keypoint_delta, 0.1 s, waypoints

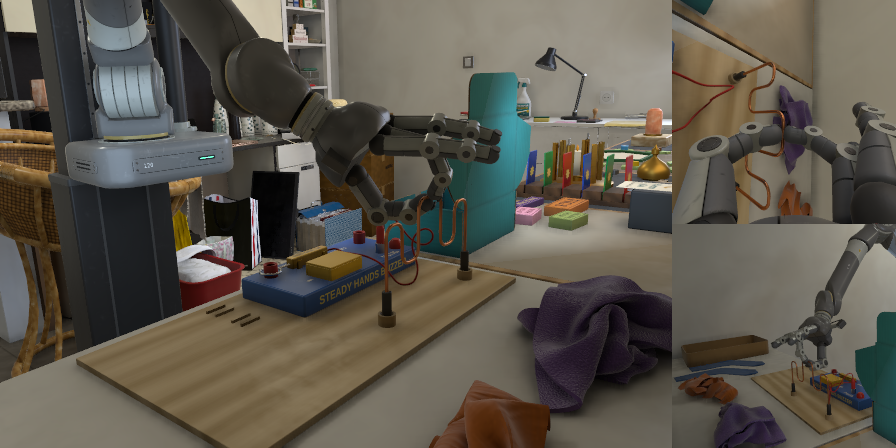R 124 154 715, 82 57 -6, 50 -76 -43, 0, tips 0 -14 157, 30 98 175, 0 8 159, -30 104 173. Base. Camera 1098, -1 25 97, 100 3 0

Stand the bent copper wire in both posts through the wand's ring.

R499486500500502502504494498t500508496i500497501m500489494r500497501 B500500500
